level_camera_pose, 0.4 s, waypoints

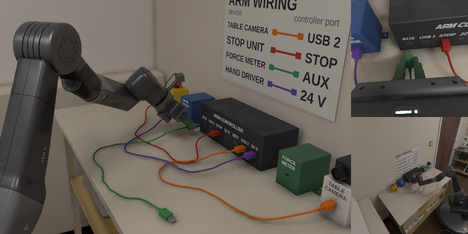R 47 427 1089, 63 70 32, 45 0 -89, 17. Base. Camera 473, 0 35 94, 100 0 0
R512607522563570532545500411017 B500500500

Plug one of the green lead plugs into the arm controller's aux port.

R514606523563570532545500411000
